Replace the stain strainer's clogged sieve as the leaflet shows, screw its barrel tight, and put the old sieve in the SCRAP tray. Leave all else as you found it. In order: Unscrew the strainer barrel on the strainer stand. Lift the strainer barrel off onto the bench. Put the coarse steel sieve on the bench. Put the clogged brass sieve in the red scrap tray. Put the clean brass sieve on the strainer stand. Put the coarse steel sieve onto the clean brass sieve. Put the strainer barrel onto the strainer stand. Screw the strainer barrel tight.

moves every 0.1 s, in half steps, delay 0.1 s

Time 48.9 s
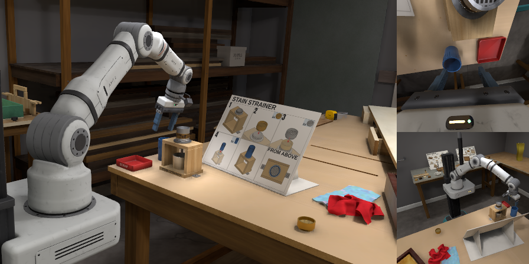C514 R471598650470595509430485430074e456511564

R490468475487570532500
R492468475485570535500
R494468475485570535500
R496470476485568535500
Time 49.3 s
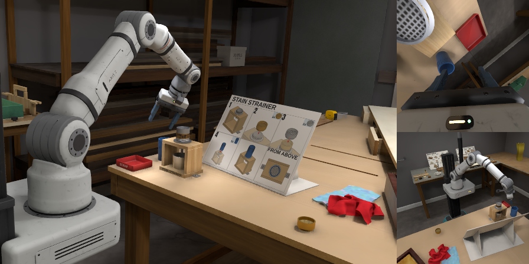C514 R469591645455587521411460477074e458504557

R496470476485568535500
R498472476484568537500
R502472475484566537500
R508476476484566537500
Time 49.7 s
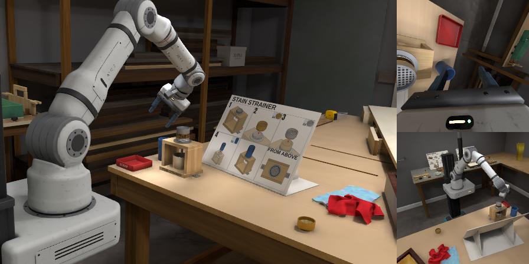C514 R469585640448577536427438528074e459496548

R510480474484566539500
R516486473484566539500
R520490472484566539500
R523492470484566539500
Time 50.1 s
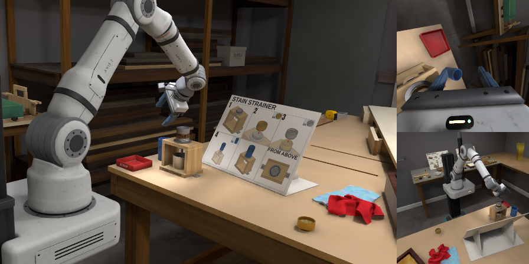C514 R472581634450568554471428563074e459489539

R525494470484566539500
R529496469486566539500
R529498469486566541500
R531498467486566541500
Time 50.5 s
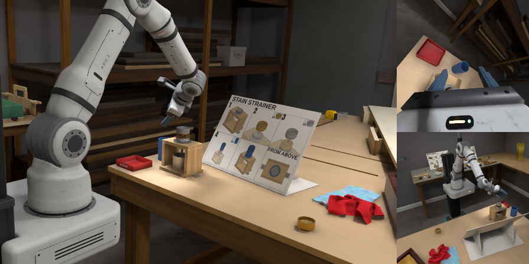C514 R478580628462561569528436572074e458484531

R531498467488566540500
R531502469488566540500
R530502471490566540500
R528504473490566540500
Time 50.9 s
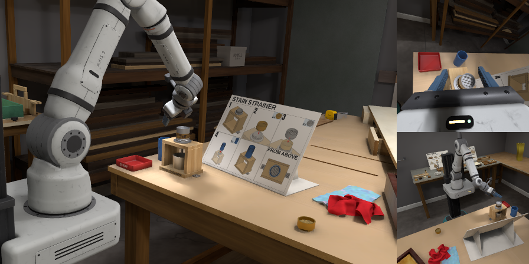C514 R485580621481559578577460549074e455479524

R526506475492566540500
R523506482494562537500
R516508489496554535500
R512510498496542527500
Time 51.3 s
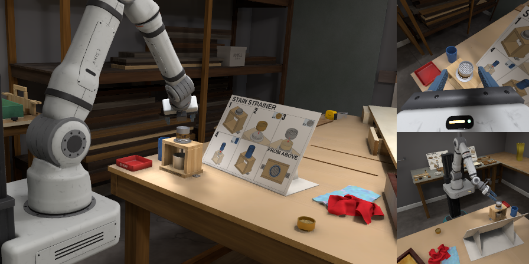C514 R491581616501561579599489507074e452477520

R507510505497528517500
R503506506499514508500
hold
hold
